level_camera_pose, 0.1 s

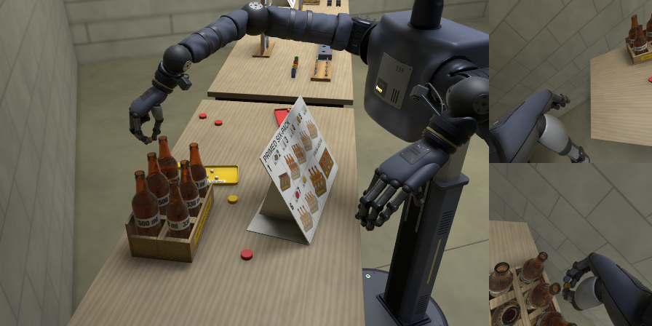R -266 599 1062, 0 100 0, -90 0 -44, 7, tips 15 36 124, 24 59 125, 7 56 124, -10 43 56, -22 42 51. L 248 503 626, 0 100 0, 94 0 34, 96, tips 15 12 123, 21 -106 124, 4 -106 125, -13 -107 122, -28 -104 102. Base. Camera 903, -1 54 84, 100 2 0
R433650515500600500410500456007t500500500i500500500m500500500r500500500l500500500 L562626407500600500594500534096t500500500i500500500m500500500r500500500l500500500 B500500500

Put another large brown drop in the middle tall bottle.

R433650515500600500410500456000t501509498i499494498m500496498l501499501
